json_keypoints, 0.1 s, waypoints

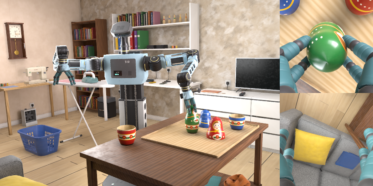R 392 -338 1104, 0 0 -100, 0 100 0, 112, tips 19 -66 131, 19 66 131, -19 66 131, -19 -66 131. L 310 513 915, -6 23 -97, 97 24 0, 45, tips 20 30 131, 19 -31 131, -19 -30 131, -19 32 131. Base. Camera 2094 619 1339, -96 -24 -17, -24 97 -3
{"right": {"points": [391.9, -338.1, 1224.3, 391.5, -403.9, 1104.2, 391.5, -272.2, 1104.3], "thumb": [18.6, -65.9, 131.2], "index": [18.6, 65.7, 131.2], "middle": [-18.6, 65.7, 131.2], "ring": [-18.6, -65.7, 131.2]}, "left": {"points": [316.3, 485.3, 1031.7, 341.0, 520.5, 915.0, 278.1, 505.0, 915.0], "thumb": [19.7, 30.4, 130.5], "index": [18.6, -30.6, 130.6], "middle": [-18.6, -29.5, 130.6], "ring": [-18.6, 31.6, 130.8]}, "base": [0.0, 0.0, 0.000]}

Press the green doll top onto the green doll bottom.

{"right": {"points": [391.3, -337.7, 1224.1, 391.1, -403.5, 1104.1, 391.1, -271.8, 1104.1]}, "left": {"points": [309.1, 513.4, 1070.9, 326.5, 547.5, 954.4, 278.0, 535.5, 954.4], "thumb": [17.7, 13.3, 126.5], "index": [20.6, -4.1, 122.1], "middle": [-16.6, -3.1, 122.1], "ring": [-16.6, 5.1, 122.9]}, "base": [0.1, 0.0, 0.000]}
